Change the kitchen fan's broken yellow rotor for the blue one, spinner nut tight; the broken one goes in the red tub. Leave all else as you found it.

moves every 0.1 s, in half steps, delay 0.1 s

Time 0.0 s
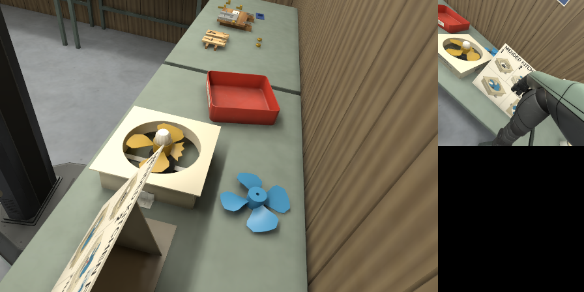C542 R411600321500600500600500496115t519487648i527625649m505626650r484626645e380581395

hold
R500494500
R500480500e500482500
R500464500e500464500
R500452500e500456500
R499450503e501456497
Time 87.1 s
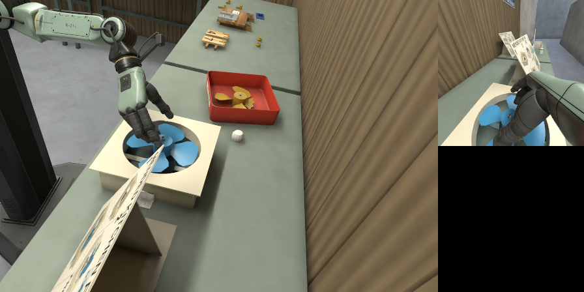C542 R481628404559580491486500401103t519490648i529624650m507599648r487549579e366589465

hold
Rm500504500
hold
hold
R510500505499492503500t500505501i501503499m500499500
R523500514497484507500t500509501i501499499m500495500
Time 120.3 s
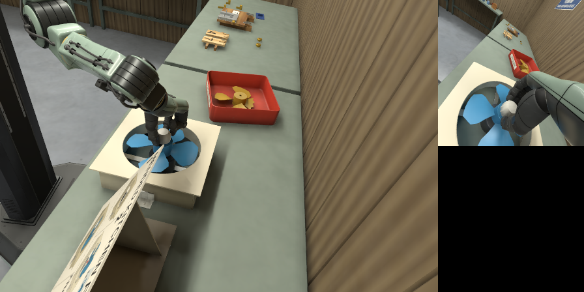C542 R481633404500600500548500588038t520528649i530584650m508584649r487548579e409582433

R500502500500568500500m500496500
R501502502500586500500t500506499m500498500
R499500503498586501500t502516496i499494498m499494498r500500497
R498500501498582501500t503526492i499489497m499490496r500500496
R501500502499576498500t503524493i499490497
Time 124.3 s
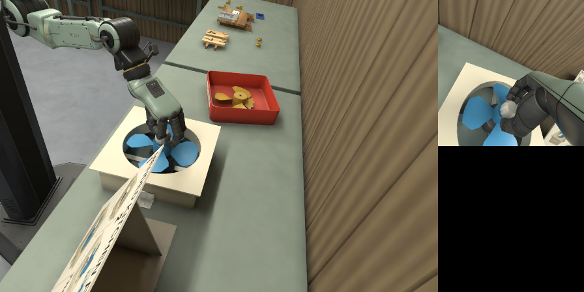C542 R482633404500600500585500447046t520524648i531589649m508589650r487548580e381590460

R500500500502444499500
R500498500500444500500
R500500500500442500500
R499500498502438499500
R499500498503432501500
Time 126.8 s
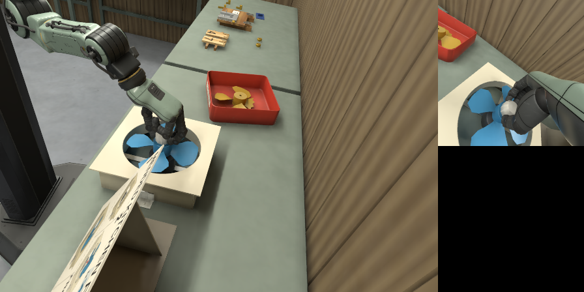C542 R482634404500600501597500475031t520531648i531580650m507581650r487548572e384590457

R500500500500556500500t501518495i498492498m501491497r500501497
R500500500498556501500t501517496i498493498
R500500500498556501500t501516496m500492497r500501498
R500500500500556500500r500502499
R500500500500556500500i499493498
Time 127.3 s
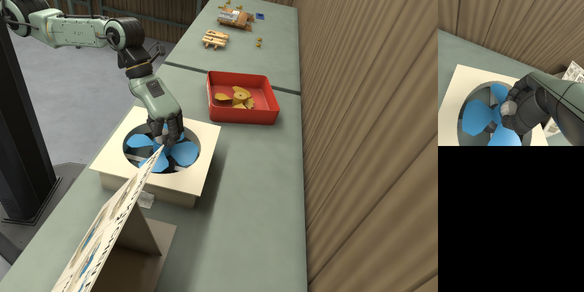C542 R482634404500600500570500428031t519531648i531580649m508582650r487550568e381590460

R500500500500560500500
R501500497501564502500
R499500498499564503500
R499500498499570503500t502518495m500491497r499500499
R499500498501576502500
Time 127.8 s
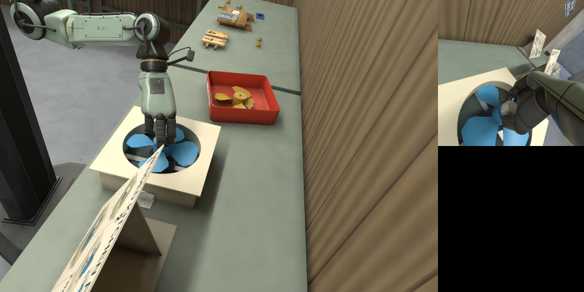C542 R482634404500600500517500401031t519531648i531580649m507581649r487551568e389589458

R499500498501580502500
R499500498501586502500
R499500498501582502500t501520495i498492498m500490497
R499498498501552502500
hold
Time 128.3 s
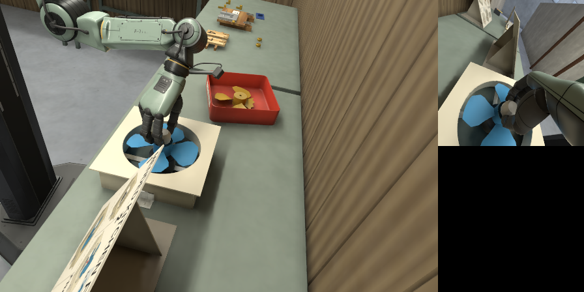C542 R482634404501600500445500417031t519531648i531580649m507581649r486551567e410585453

Rt502520495
hold
R498498501500500500500
hold
hold
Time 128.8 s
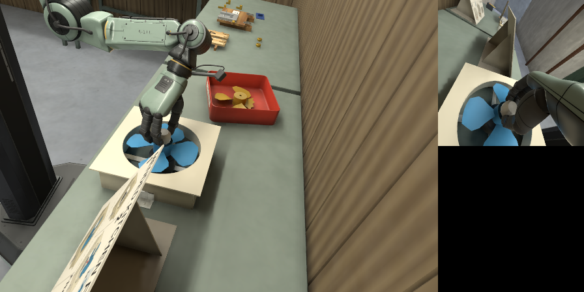C542 R482634404500600500442500419031t519531648i531580649m507581650r486551567e413584452

hold
R498498501500500500500
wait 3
Rt502518496m500491497
R499500498502492499500t501509498i499496499m500496498
R499500498503484501500t499500500i500501500m500499500
R499500498500478500500t499500500m500501500
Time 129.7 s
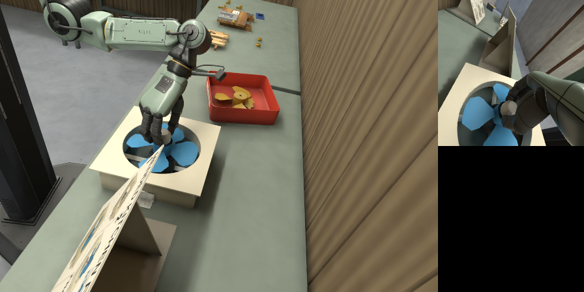C542 R482634404500600500443500418031t520530648i531580649m507581650r486551567e412584452

R500500500500472500500t499500500i500501500m500501500
R498500501500448500500t500500499i500501500m500501500
R500500500502424499500t500499500i500502500m500502500
R498500501501418497500t500496500i500505500m500506500r500499501
R497500502499422498500t500495500i500505500r500498506
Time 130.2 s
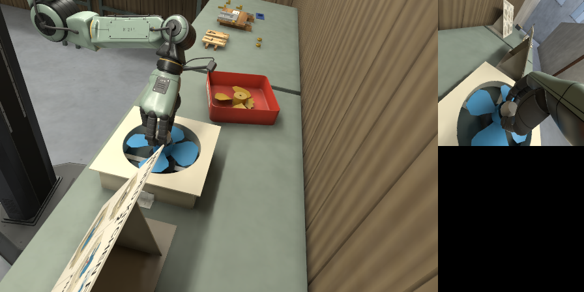C542 R482634404499600501482501402036t520527648i531582649m507583650r486551567e401588455

R498500501499426498500t500497500i500504500m501504500r500499507
R501500502501430497500r500500508
R501500502501436497500i500501500r501499506
R500500500501440497500r501499505
R500500500501442497500
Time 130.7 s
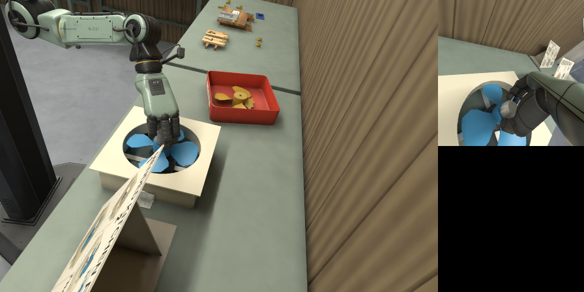C542 R482634404499600501549501413046t520524648i531588649m508589650r486550576e384590459

R498500501501444497500
R500498500501446497500r500500501
R500500500499446498500
R500500500499446498500
R499500498502444499500
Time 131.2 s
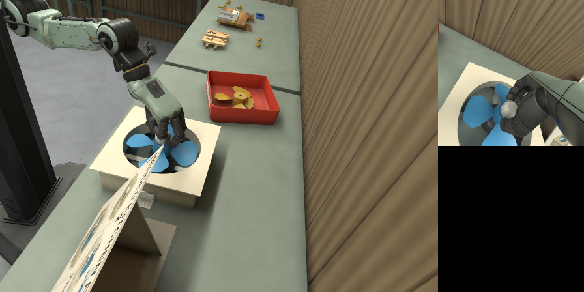C542 R482634404499600500587500451046t520524649i531588649m508589650r487549579e381590460

R499500498502444499500
R500500500500442500500
R500500500500438500500
R499500498501432502500
R499500498501428502500
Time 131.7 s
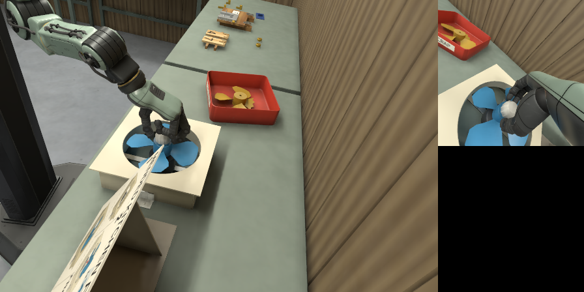C542 R482634404500600500600500505046t520524649i531588649m508589650r487549580e387589454

R502500499503422501500
R500500500503418501500
R499500498501412502500
R499500498501408502500
R502498499501428502500t500503500i500498500m500497500
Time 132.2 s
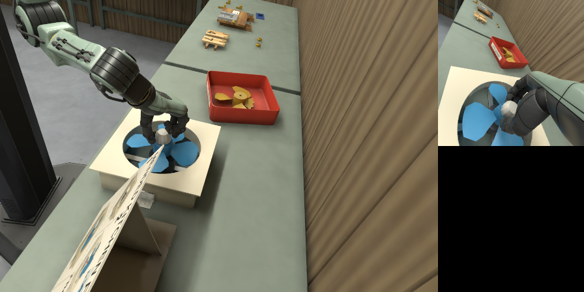C542 R481634404501600500568500573046t520524649i531588649m508589650r487549580e403585438

R500498500501472502500t500505500i500497500m500495500
R498498501501506502500i500497500m500495500
R497498502499520503500t500504500i500496500m500495500
R498500501499538503500t500504500m500495500
R501502502500566500500i500497501m500499500
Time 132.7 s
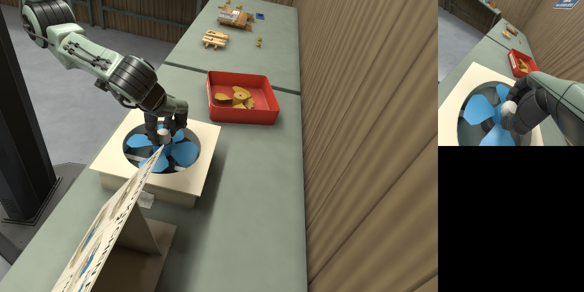C542 R481633404500600500549500587037t520528649i531584649m508584650r487549580e408582434

R501502502500586500500t500498500i500497500
R499500503500588500500t501507499i499498500m500496499r500500499
R499500503499582498500t503518496i499494498m499491497r500500496
R500500500499576498500t503528492i498490497m499486495
R500500500500570500500t503525493r500500496
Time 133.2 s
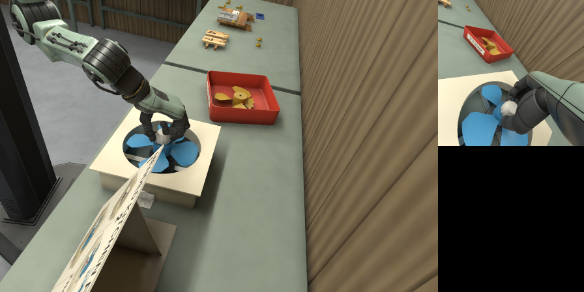C542 R482634404499600501595500532033t519530649i530581650m508582650r487549578e393588448

R502500499497566499500i499491498m500486495r500500497
R502498499497564499500t502522494r500500497
R500498500497560499500t501521494i499492498m500487496r500500497
R500500500497556499500t501520495m499488496r500501497
R500500500500556500500t500519495i499493498r500501497
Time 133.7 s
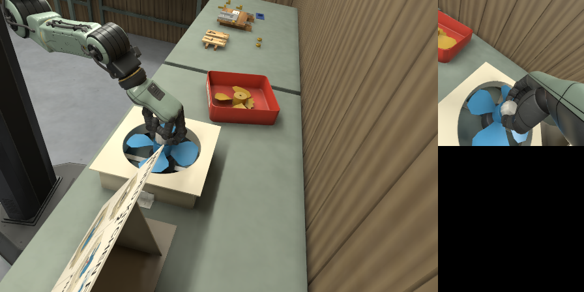C542 R482634404500600501595500470031t520531648i531581649m508582650r487549573e383590458

R500498500500556500500t500518495i499494498m499489496r500501497
R500500500500556500500t500517496i499494499r500501497
R500500500500556500500
R499500498498556501500r499502499
R499500498498560501500
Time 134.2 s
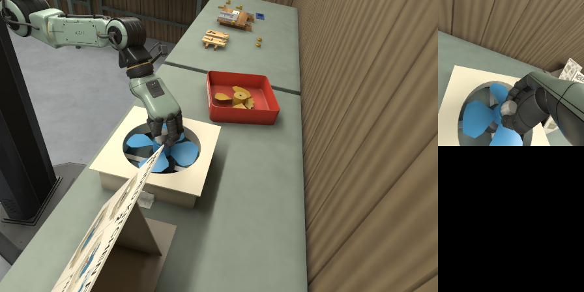C542 R482634404500600501566500425032t520531648i530581650m508582650r487551568e381590460

R499500498501562502500
R499500498501564502500t500515497i500495499m500490497
R499500498501570502500
R499500498501576502500t500514497m500491497
R499500498499580503500t500513497i499496499m500492497
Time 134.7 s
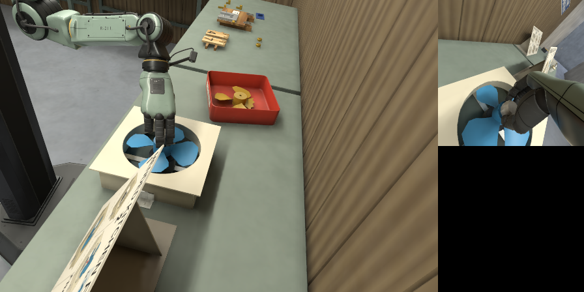C542 R482634404501600501511501401032t520531649i531581650m508582650r486552568e392589457

R499500498499584503500t499512497i499497499m500493498
R499500498501582502500t500509498i499498499m500494498
R499500498501548502500t500504500i500499500m500498500
R499500498501508502500t501500500i501500500m500501500
R498500501501484502500t501500500i500501500
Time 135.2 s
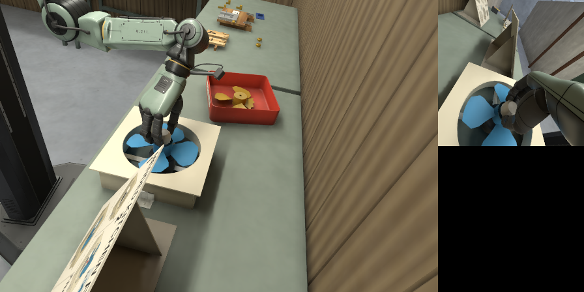C542 R482634404500600500445500416033t519530649i531581649m508581650r486552568e412585453

R500500500500474500500t501500500m500501500
R500500500502450499500i500502500m500501500
R500500500502426499500t500498500i500503500m500503500
R498500501499418498500t499495499i500506500m500506499r500499503
R498498501499420498500t499495499r500499506
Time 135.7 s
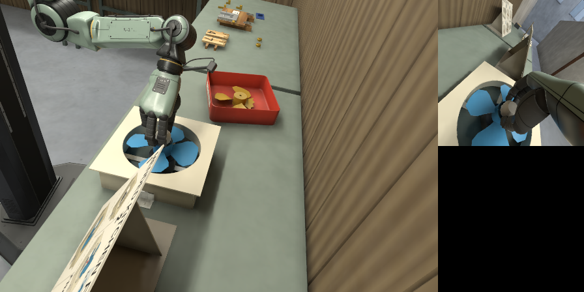C542 R482634404499600501480501402037t520527649i531583650m508583650r486552568e401588455

R501500502499424498500t500497500r500499506
R503500501501430497500m500501500r500499506
R500500500501436497500r501498505
R500498500499440496500t500501500r501498505
R498498501499442496500
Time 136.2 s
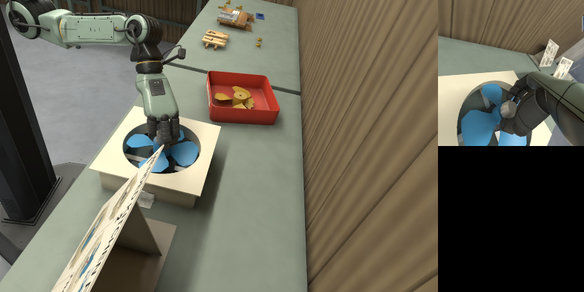C542 R482634404499600501548501412047t520523649i531588650m508589649r486550576e385590459

R498498501501442497500
R502498499499444498500
R502500499499446498500
R500500500502446499500
R500498500502444499500
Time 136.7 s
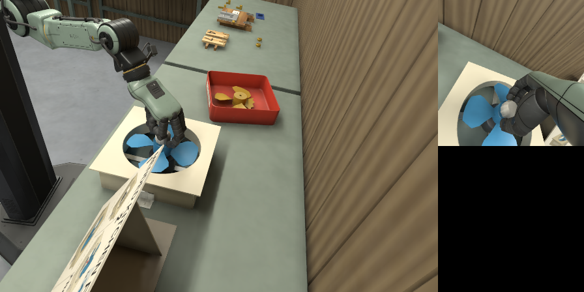C542 R482634404499600500587500450046t520523649i531588650m508589649r487549579e381590460

R500498500502444499500
R500500500502442499500
R500500500500438500500
R499500498500434500500
R499500498500430500500
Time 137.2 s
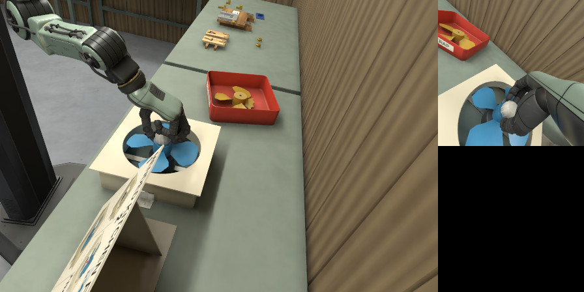C542 R482634404500600500600500504046t520523649i531588650m508589649r487549579e387589454

R500500500501422502500
R500500500501416502500
R501500497503412501500
R501500497501408502500
R500498500501424502500t500503500i500498501m500498501
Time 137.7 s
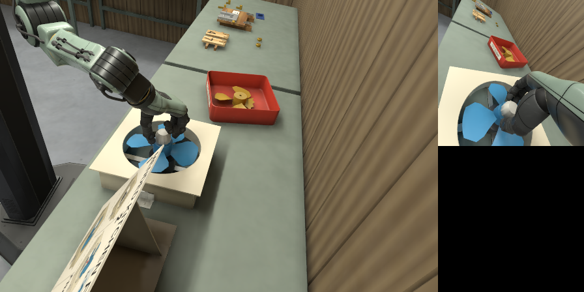C542 R481634404501600500570500572046t520523649i531588650m508589649r487549579e402585439

R501498502502468503500t500506500i500496501m500496501
R498498501502504503500i500495500m500495500
R498500501501520502500t500505500i500493500m500494500
R498500501500536500500t500501499i499497499m500499499
R500500500498564501500t500509498i499495499m500497499r500500499
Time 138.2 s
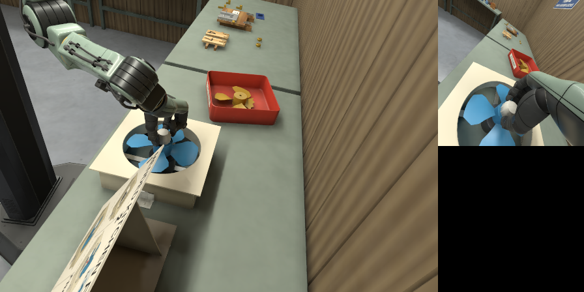C542 R481634404500600501549499587036t520528649i531583650m508584650r487549579e409582433

R501500502498584501500t502519495i499492498m500492497r500500496
R499500503500586500500t503526493i498487497m500488496
R501500502499582498500r500500496
R501500502499578498500t503526493i498487496m500488496r500500497
R501500502497572499500t503524493m499489496r500500497
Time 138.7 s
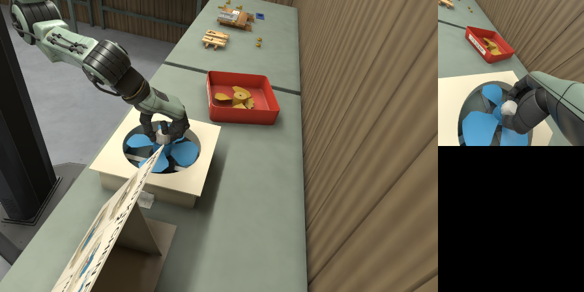C542 R481634404499600501594500534031t519531648i531580650m508581649r487549575e394588447

R501500502497566499500t503522494i499489497m499490497r500500497
R500498500497562499500t503519495i499490497m500491497r500501497
R502498499500558500500t503518496i499491498m500492498r500501497
R502500499500556500500t503517496r500501497
R500500500497556499500t502517496i498492498m500493498
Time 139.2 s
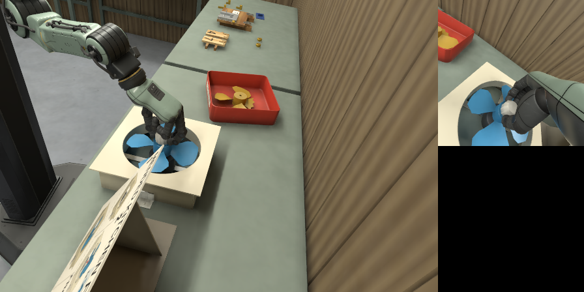C542 R482634404500600501596501472031t519531648i531580650m508581649r487550570e383590458

R500500500497554499500t502516496r499501498
R500500500498554501500t501514497m500494498r499502499
R500500500498554501500i499493498
R500500500500554500500t501513497
R500500500500558500500m500495498
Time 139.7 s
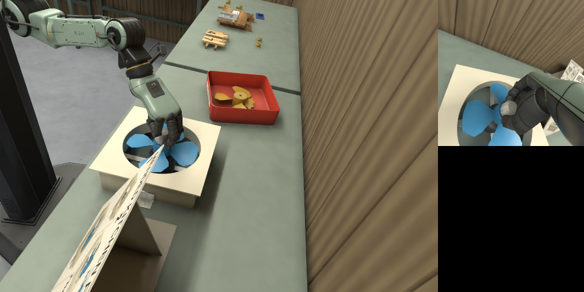C542 R482634404500600500569500427031t520531649i531580650m508581650r486552568e381590460

R502500499500562500500
R502500499501564502500
R502500499501568502500
R499500498499574503500t502515497m500493498
R499500498499578503500i499492498
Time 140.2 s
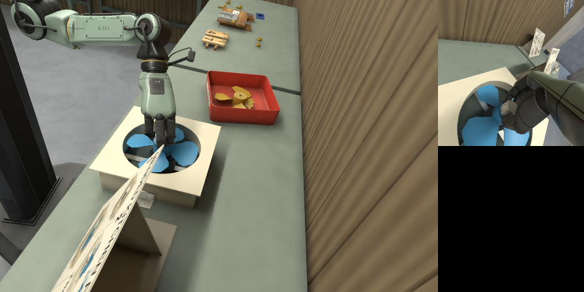C542 R482634404500600501515500401032t520531649i531580650m508581649r486552568e391589457

R501500497501582502500t501516496
R499500498501588502500
R499500498501566502500t501515496m500494498
R499500498501528502500
R499498498501506502500
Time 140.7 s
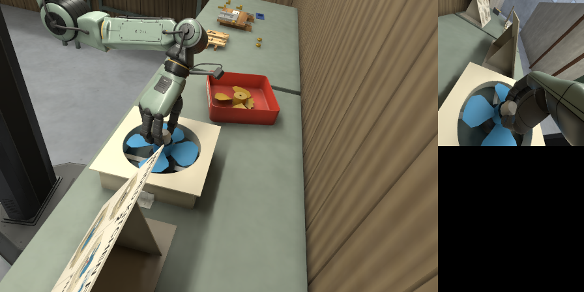C542 R482634404501600500445500417031t519530649i531580650m508581649r486552568e412585453

hold
Ri498494499
R499500498503494501500t501507499i499497500m500497499
R499500498502488499500t499500500i501500500m499500500
R498500501500482500500t500499500i501500500m500501500
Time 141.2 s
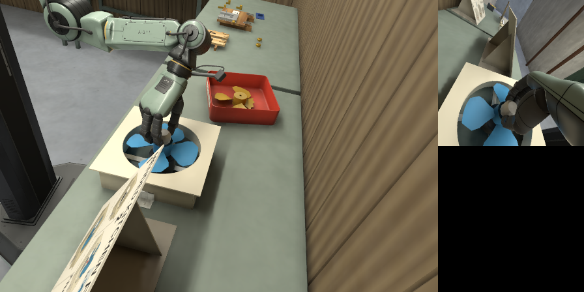C542 R482634404500600500443500418032t519530648i531580650m508581649r486552568e413584452

R498500501500478500500i500501500
R500502500502458499500t500499500m501501500
R501500502502432499500i500502500m500502500
R498500501500418500500t499495500i500506500m500506500r500499501
R498500501499420498500t500494500i500507500m500507500r500498505
